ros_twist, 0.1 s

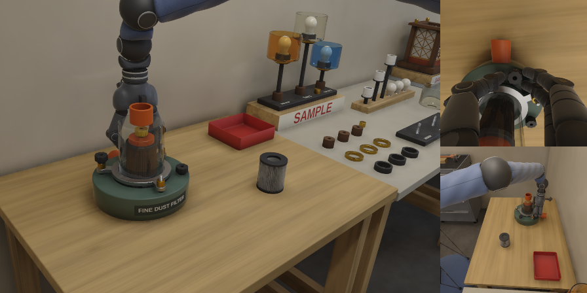R 957 -103 863, -1 0 -100, -51 -86 0, 32, tips 0 -28 177, 15 26 178, -15 26 178. Camera 387 713 1345, 35 -83 -43, -91 -41 7

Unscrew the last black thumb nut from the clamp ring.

twist: {linear: {x: 0.004, y: 0.001, z: 0.062}, angular: {x: 0.00, y: 0.00, z: 0.00}}
gripper: {position: 0.032}
thumb: {thumb_x: 0.000, thumb_y: 0.000, thumb_z: 0.000}
index: {index_x: 0.000, index_y: 0.000, index_z: 0.000}
middle: {middle_x: 0.000, middle_y: 0.000, middle_z: 0.000}
